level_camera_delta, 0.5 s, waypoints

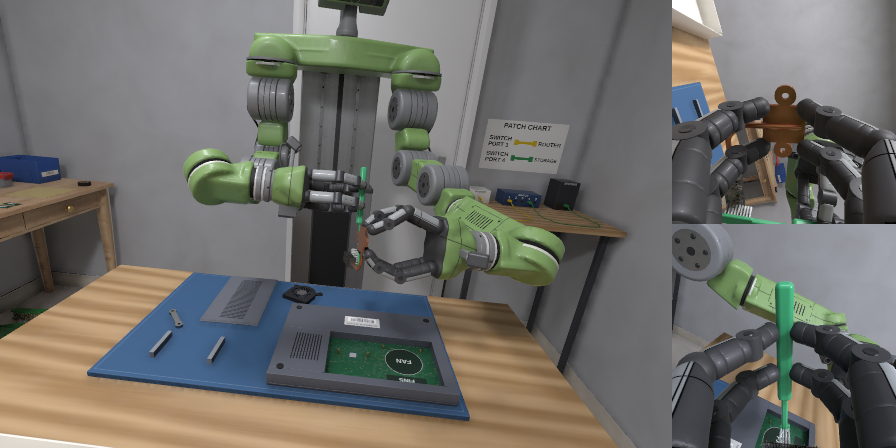R 48 138 594, 99 8 9, 12 -45 -89, 6, tips 18 -10 146, 18 12 146, -18 11 146, -18 -11 145. L 65 170 462, -99 -7 -9, 5 -97 22, 19, tips 18 16 145, 18 -19 146, -18 -19 147, -18 19 146. Base. Camera 426, 2 31 95, 100 -7 0

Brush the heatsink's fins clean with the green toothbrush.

R502494477500500501494t500526485i500462474m500464477r500535478 L501501499500500500485t500471483i500544473m500543472r500457473
